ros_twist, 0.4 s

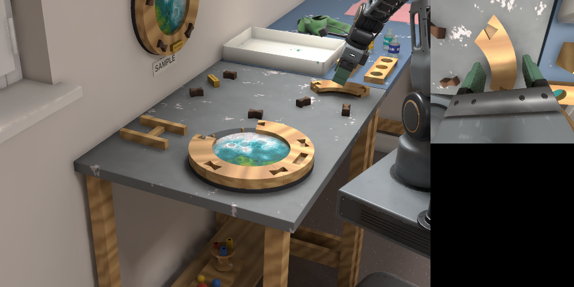R 443 -207 56, 31 16 -94, 47 -88 1, 71. Base. Camera -475 1318 749, 60 -64 -47, -73 -68 -1

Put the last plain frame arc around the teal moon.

twist: {linear: {x: 0.000, y: 0.000, z: -0.054}, angular: {x: 0.00, y: 0.00, z: 0.00}}
gripper: {position: 0.071}
cmd_vel: {linear: {x: 0.000, y: 0.000}, angular: {z: 0.000}}
